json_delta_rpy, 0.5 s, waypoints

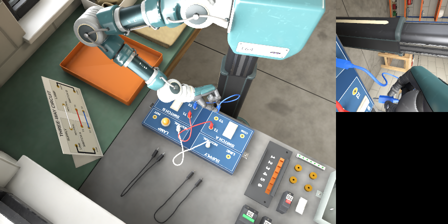R 127 -69 121, 32 71 -62, -92 40 -1, 0, tips 15 38 123, 17 60 125, 7 45 63, -10 43 56, -22 42 51. Base. Camera 634 -103 1113, -41 -13 -90, -21 98 -5

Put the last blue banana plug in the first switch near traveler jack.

{"arm": {"position": {"x": -2.0, "y": 6.9, "z": -36.6}, "rotation": {"roll": -0.1, "pitch": -0.3, "yaw": -0.3}, "thumb": {"thumb_x": 1.2, "thumb_y": 10.9, "thumb_z": -3.9}, "index": {"index_x": 1.4, "index_y": -12.0, "index_z": -4.1}, "middle": {"middle_x": 0.0, "middle_y": 0.0, "middle_z": -1.0}, "ring": {"ring_x": -0.1, "ring_y": 0.2, "ring_z": -0.2}, "little": {"little_x": 0.4, "little_y": 0.0, "little_z": -0.1}}}
